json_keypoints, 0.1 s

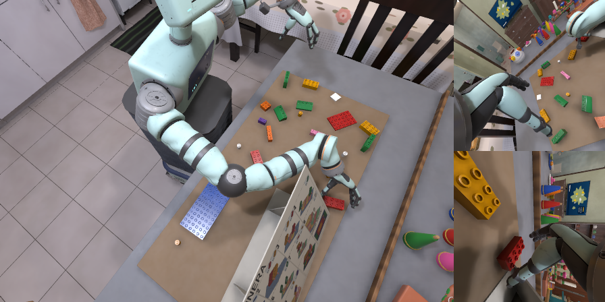R 708 -206 51, 8 -58 -81, 99 13 0, 81, tips 13 -10 103, 18 89 104, 3 90 105. L 417 152 301, 0 0 -100, -100 0 0, 81, tips 13 10 103, 18 -89 104, 3 -90 105. Base. Camera 496 -506 819, -22 38 -90, 92 40 -6
{"right": {"points": [698.3, -136.2, 147.9, 657.8, -212.8, 50.8, 757.6, -199.9, 51.1], "thumb": [12.7, -10.3, 103.3], "index": [17.8, 89.0, 104.3], "middle": [3.4, 89.6, 105.3]}, "left": {"points": [417.2, 151.6, 420.8, 366.6, 151.5, 300.9, 467.2, 151.5, 300.7], "thumb": [12.7, 10.3, 103.3], "index": [17.8, -89.1, 104.3], "middle": [3.5, -89.6, 105.2]}, "base": [0.0, 0.0, 0.000]}

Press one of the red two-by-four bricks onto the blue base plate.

{"right": {"points": [698.2, -136.0, 139.0, 659.2, -212.4, 41.9, 755.9, -199.9, 42.2], "thumb": [12.7, -5.4, 104.3], "index": [17.8, 84.0, 105.3], "middle": [3.4, 84.3, 105.3]}, "left": {"points": [417.0, 151.5, 420.8, 366.6, 151.4, 300.9, 467.2, 151.4, 300.8]}}
